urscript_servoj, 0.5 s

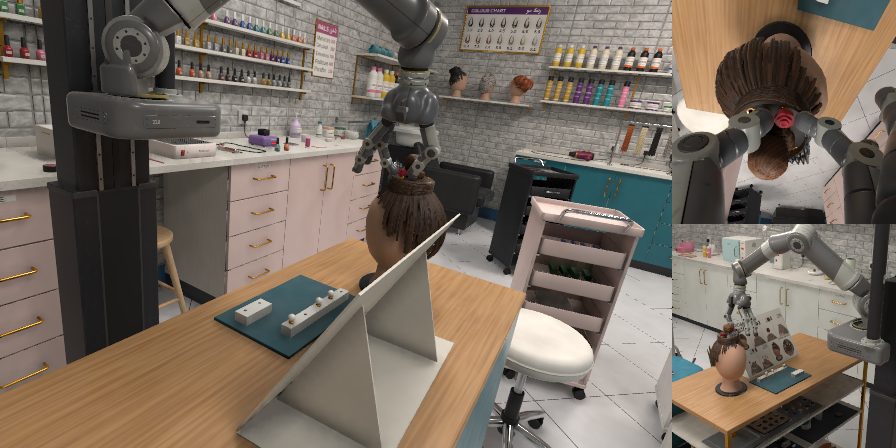R joints -46 43 -39 89 23 73 141, 623 250 313, -3 21 -98, -99 -16 0, 20, tips 0 -23 176, 30 95 177, 0 21 178, -30 94 177. Torso joints 870. Base. Camera 963 -597 454, -48 82 -30, 84 53 11
servoj([-0.7957, 0.7466, -0.6848, 1.5611, 0.4080, 1.2704, 2.4692])
rq_move(221)
set_thumb([0.000, -0.023, 0.176])
set_index([0.030, 0.095, 0.177])
set_middle([0.000, 0.021, 0.178])
set_ring([-0.030, 0.094, 0.177])
set_torso([0.870])
set_base([0.000, 0.000, 0.0000])

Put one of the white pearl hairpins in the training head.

servoj([-0.7988, 0.7110, -0.6993, 1.5671, 0.3737, 1.3007, 2.4659])
rq_move(212)
set_thumb([0.000, -0.026, 0.176])
set_index([0.030, 0.121, 0.160])
set_middle([0.000, 0.023, 0.178])
set_ring([-0.030, 0.121, 0.160])
